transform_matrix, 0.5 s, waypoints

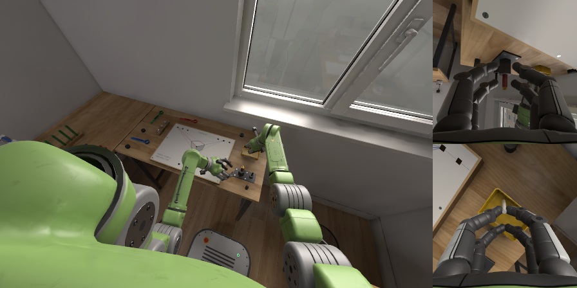R 654 10 60, 24 21 -95, 65 -76 0, 3, tips 19 -10 146, 18 9 147, -18 5 145, -18 -5 145. L 459 93 75, 36 -61 -71, 86 51 0, 24, tips 18 20 147, 18 -20 147, -18 -20 147, -18 20 147. Base. Camera 102 28 805, 55 21 -81, 36 -93 0
right matrix: 0.716 0.654 0.245 0.654 0.618 -0.756 0.213 0.010 0.325 -0.001 -0.946 0.060; gripper: 0.003; thumb: 0.019 -0.010 0.146; index: 0.018 0.009 0.147; middle: -0.018 0.005 0.145; ring: -0.018 -0.005 0.145
left matrix: -0.363 0.859 0.362 0.459 0.609 0.513 -0.606 0.093 -0.706 0.001 -0.709 0.075; gripper: 0.024; thumb: 0.018 0.020 0.147; index: 0.018 -0.020 0.147; middle: -0.018 -0.020 0.147; ring: -0.018 0.020 0.147
base: 0.000 0.000 0.000

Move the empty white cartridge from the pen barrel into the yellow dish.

right matrix: 0.715 0.654 0.247 0.654 0.618 -0.756 0.214 0.010 0.327 0.000 -0.945 0.062; gripper: 0.010; thumb: 0.019 -0.013 0.147; index: 0.018 0.013 0.147; middle: -0.018 0.009 0.146; ring: -0.018 -0.009 0.146
left matrix: -0.363 0.859 0.362 0.459 0.609 0.513 -0.605 0.093 -0.705 0.001 -0.709 0.075; thumb: 0.018 0.019 0.147; index: 0.018 -0.019 0.147; ring: -0.018 0.019 0.147
